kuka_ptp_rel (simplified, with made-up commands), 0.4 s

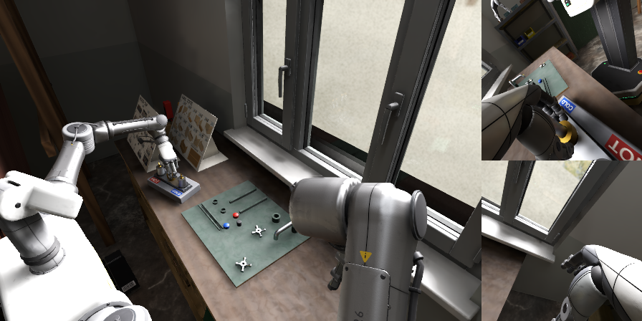R joints 85 109 -45 102 -89 98 -137, 454 -480 1224, 0 1 -100, 88 -48 0, 104, tips 9 -10 133, 25 112 135, 7 113 135, -11 113 131. L joints 73 79 -80 73 139 -83 -98, 590 484 870, 1 -1 -100, 19 98 -1, 36, tips 14 -24 134, 25 -75 135, 6 -76 135, -11 -44 64. Torso joints 621. Base. Camera 101 -566 1690, 55 61 -57, 71 -70 -5

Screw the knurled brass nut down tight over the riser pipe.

R: PTP_REL {A1 0.05, A2 0.05, A3 0.06, A4 0.05, A5 0.04, A6 0.07, A7 0.02}
L: PTP_REL {A1 1.56, A2 -2.49, A3 -1.39, A4 -2.76, A5 -1.09, A6 -5.65, A7 -8.19}
L: GRIP(20.8)
